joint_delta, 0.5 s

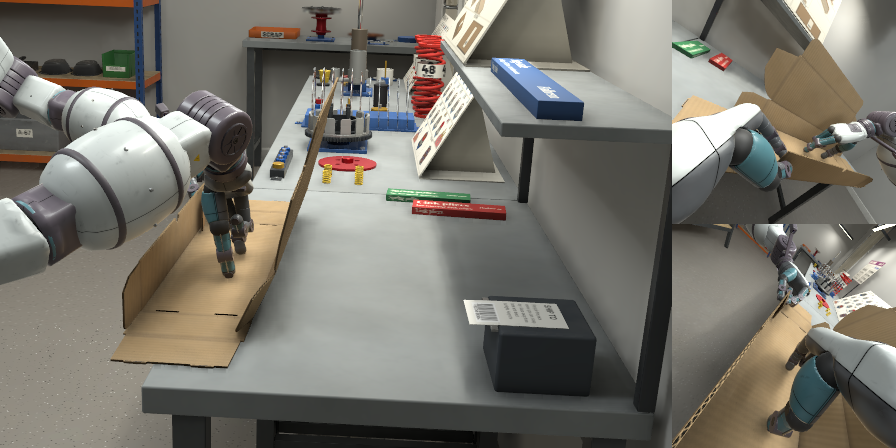R joints 68 30 -46 105 66 -75 -39, 661 2 762, 13 0 -99, 4 100 1, 56, tips 19 4 153, 20 105 154, 9 54 91. L joints 20 56 -13 113 122 -27 1, 575 220 787, -2 -95 -31, -100 2 0, 0, tips 22 -47 150, 26 -66 151, 9 -55 80. Torso joints 389. Base. Camera 867 -1323 1221, -3 96 -29, 100 5 4

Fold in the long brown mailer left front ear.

R495497494487499505490496t502505501i502502501m500500500 L496491529473520461479500t500500500i500500500m500500499 B500500499
